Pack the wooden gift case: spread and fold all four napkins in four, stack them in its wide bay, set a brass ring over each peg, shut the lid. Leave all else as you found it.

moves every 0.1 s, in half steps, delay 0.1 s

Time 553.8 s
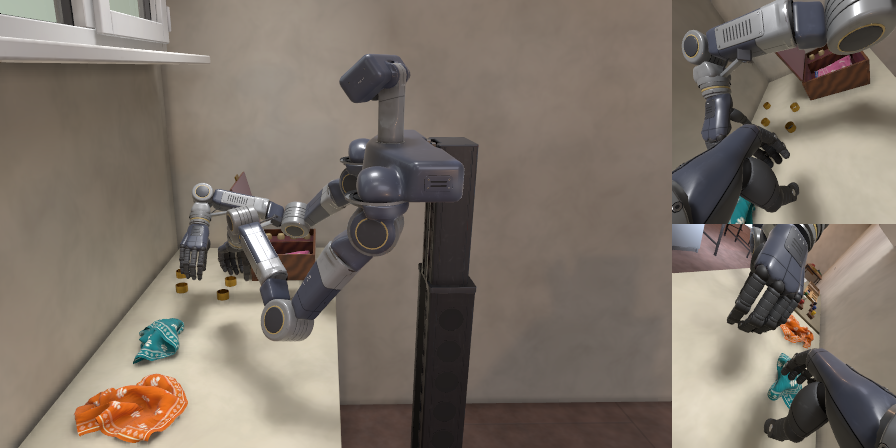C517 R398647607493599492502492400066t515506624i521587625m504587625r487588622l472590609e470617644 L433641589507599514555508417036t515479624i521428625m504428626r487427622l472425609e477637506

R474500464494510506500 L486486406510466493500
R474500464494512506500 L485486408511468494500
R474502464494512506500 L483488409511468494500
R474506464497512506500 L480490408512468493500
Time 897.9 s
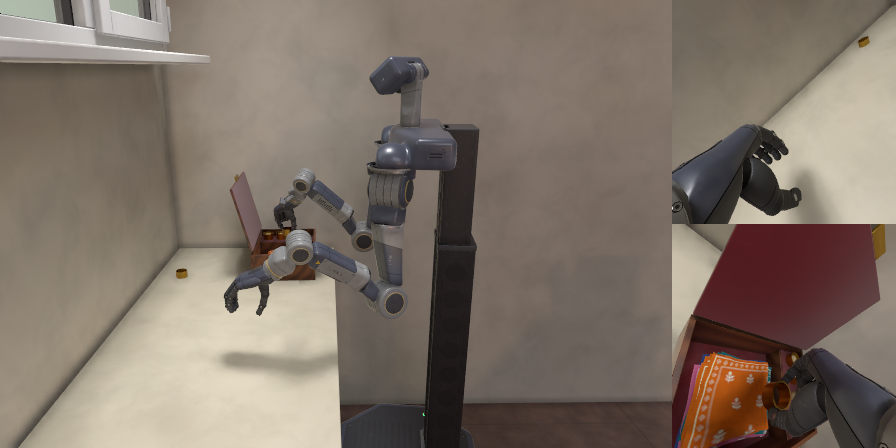C517 R456646718515597521418500557022t515521625i515570625m506545563r489543556l478541551e527648697 L442653561482598503597518485050t515485625i521421625m504421625r487420621l472418609e536652572

R510506583501510502500
R507508585500508500500
R503512582500508500500
R502520572
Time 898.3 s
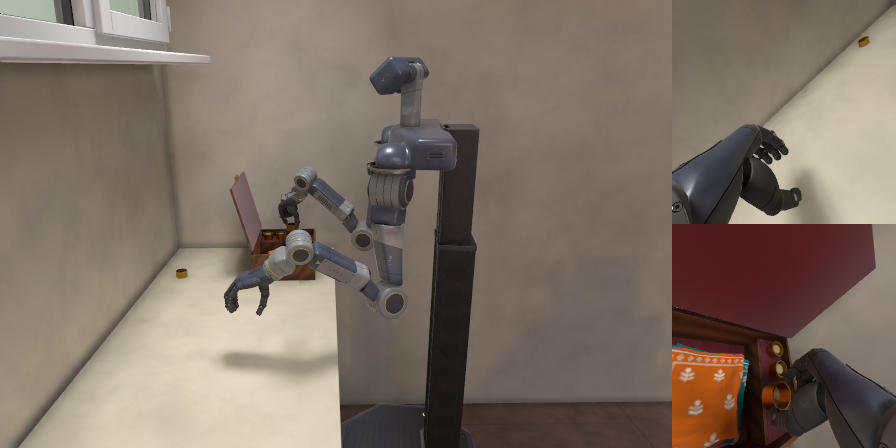C517 R457648737516597520422500563022t515521625i515570625m506545563r489543556l478541551e528648700 L442653561482598503597518485050t515485625i521421625m504421625r487420621l472418609e536652572

R501526556503502501500
R501526540503502501500
R503520526500502500500
R502510512
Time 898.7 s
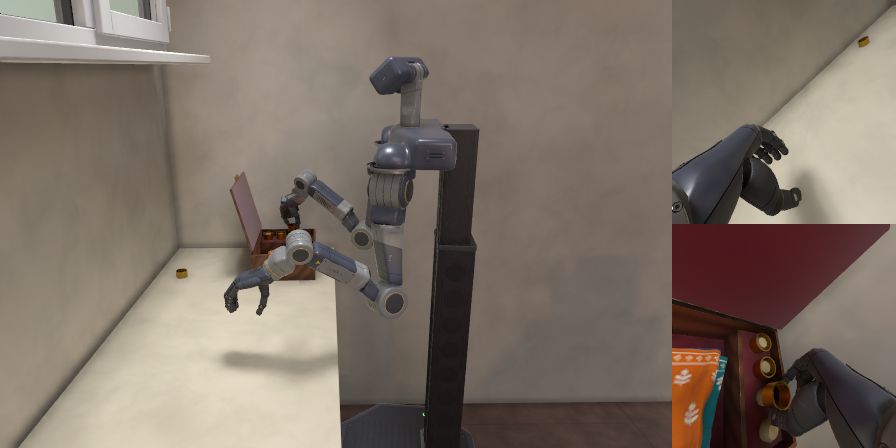C517 R457654748517597520424500564022t515521625i515570625m506545563r489543556l478541551e529648701 L442653561482598503597518485050t515485625i521421625m504421625r487420621l472418609e536652572

hold
R502498499
hold
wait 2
R501498497
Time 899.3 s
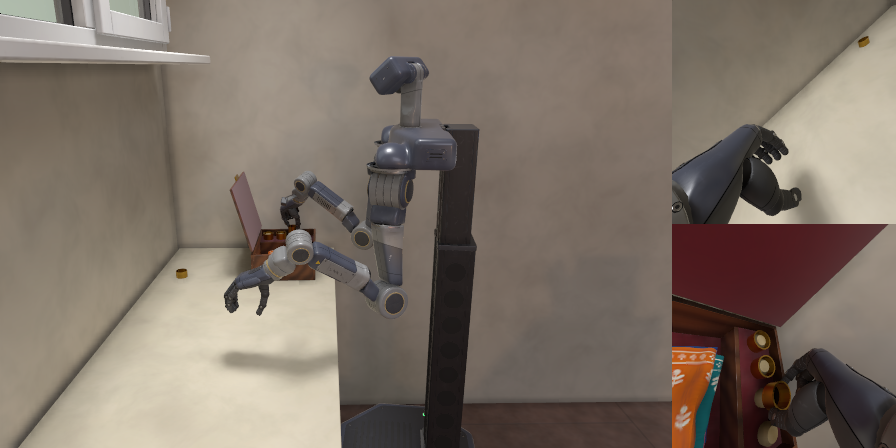C517 R457655749517597520424500565022t515521625i515570625m506545563r489543556l478541551e529648701 L442653561482598503597518485050t515485625i521421625m504421625r487420621l472418609e536652572

hold
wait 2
R502500499
R503504501
R504506503
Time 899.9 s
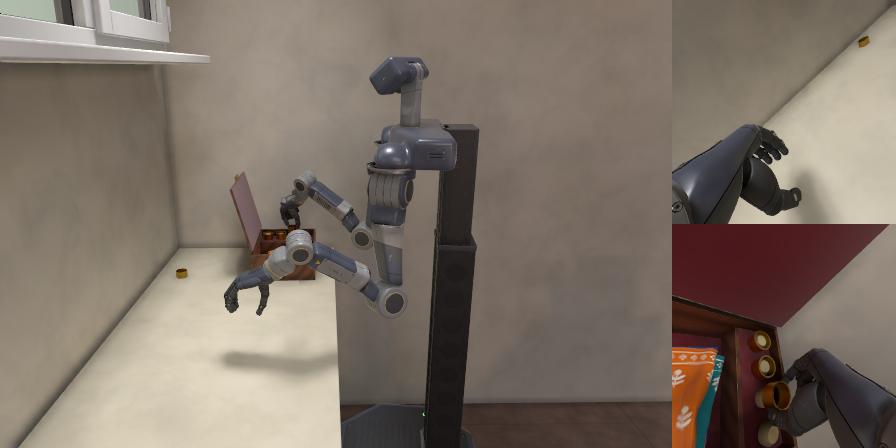C517 R457655749517597520424500565022t515521625i515570625m506545563r489543556l478541551e529648701 L442653561483598503597518485050t515485625i521421625m504421625r487420621l472418609e536652572

R504508503
R504510503
R501512502
R501512502
